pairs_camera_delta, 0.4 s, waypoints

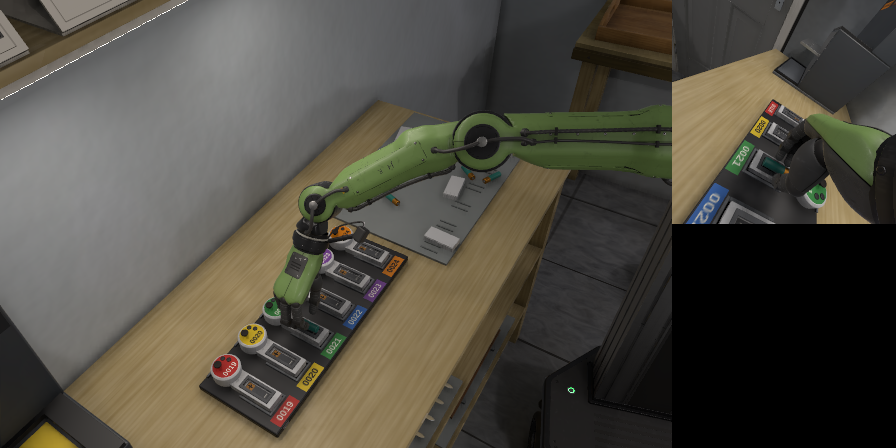R -54 169 1061, 10 70 71, -57 62 -54, 19, tips 15 30 124, 24 63 125, 7 63 125, -10 40 66. Base. Camera 918, -5 -72 -70

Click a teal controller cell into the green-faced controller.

position x=+8 y=+1 z=+10 rotation rx=-0.3 ry=+0.4 rz=-0.6 grip=+1 thumb thumb_x=+0 thumb_y=-1 thumb_z=+0 index index_x=+0 index_y=+0 index_z=+0 middle middle_x=+0 middle_y=+0 middle_z=+0 ring ring_x=+0 ring_y=+0 ring_z=-1 | base forward=+0 left=+0 turn_left=+0.0
